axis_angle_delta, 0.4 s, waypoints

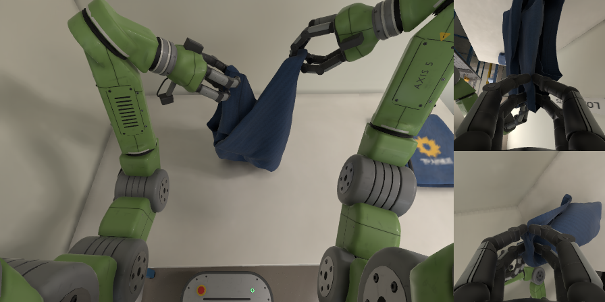R 561 -165 456, 41 63 -65, -36 -54 -76, 0, tips 19 -9 146, 18 6 144, -18 9 145, -18 -11 146. L 510 -6 416, 31 -74 -60, 91 41 -3, 0, tips 18 9 144, 18 -5 142, -18 -8 143, -18 9 144. Base. Head 0 56. Camera 106 -1 740, 56 0 -83, 0 -100 0

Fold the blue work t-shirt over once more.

right position: -0.4 -1.0 0.7; rotation: 0.16 -0.15 -0.98 5.8; thumb: 0.0 2.4 -1.4; index: 0.0 -2.9 -2.0; middle: 0.0 -3.4 -2.1; ring: 0.0 3.5 -2.2
left position: 0.2 2.5 1.2; rotation: -0.11 0.24 0.96 8.2; thumb: 0.0 -2.0 -1.1; index: 0.0 2.5 -1.5; middle: 0.0 2.9 -1.7; ring: 0.0 -2.9 -1.8
base: 0.0 0.0 0.0
head: -0.1 0.0
